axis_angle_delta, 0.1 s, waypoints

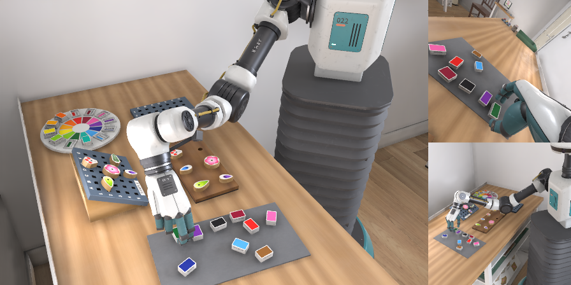R 639 -302 31, 0 0 -100, 74 67 0, 43, tips 15 18 124, 24 76 125, 7 76 125, -10 40 66, -21 39 59. Base. Camera 1206 -68 703, -78 -21 -58, -27 96 1

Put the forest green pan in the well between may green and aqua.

position: 0.1 -0.1 -0.6; rotation: -0.54 -0.53 -0.65 0.1; gripper: 4.3; thumb: 0.0 -0.1 0.0; index: 0.0 -0.1 0.0; middle: 0.0 0.0 0.0; ring: 0.0 0.1 -0.1; little: 0.0 0.0 -0.2
base: 0.0 0.0 0.0
